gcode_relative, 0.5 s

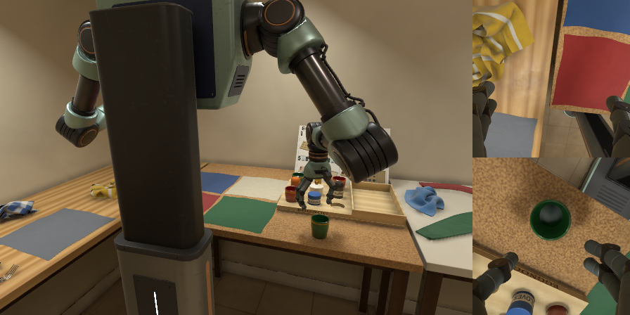R 282 -336 106, 1 -1 -100, -46 89 -1, 78, tips 0 -48 145, 12 47 146, -12 47 146. L 405 358 244, 0 -1 -100, 0 -100 1, 126, tips 0 75 145, 12 -74 147, -12 -74 147. Base. Camera -599 -321 510, 92 27 -28, 27 -96 -2

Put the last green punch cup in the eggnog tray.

T1 G91 G1 X-28.3 Y-15.7 Z-32.5 A0.3 B0.2 C-1.1 S78.1
T2 G91 G1 X0.0 Y-0.3 Z0.1
